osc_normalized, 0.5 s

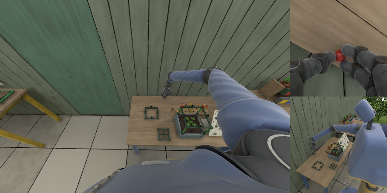R 892 -478 57, 9 1 -100, -25 97 -1, 8, tips 0 -17 177, 15 14 178, -15 13 178. Base. Camera 136 -25 1035, 63 -15 -76, -23 -97 0

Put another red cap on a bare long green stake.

[-0.540, -0.167, 0.479, 0.000, 0.000, 0.000, 1.00, 0.000, 0.000, 0.000, 0.000, -0.003, -0.006, 0.000, -0.005, -0.008, 0.000, 0.000, 0.000]
